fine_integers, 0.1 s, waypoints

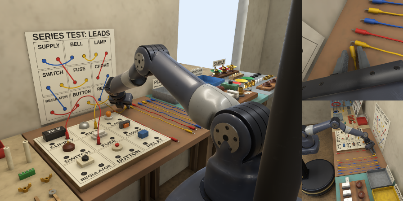R 790 -232 16, 40 -58 -71, -82 -57 0, 24. Base. Camera -123 463 467, 67 -65 -34, -70 -72 0
78964,-23159,1631,23169,-12128,9597,2389,0,0,0

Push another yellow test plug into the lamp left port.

79045,-23296,1482,23218,-11997,9633,2389,-30,68,-9
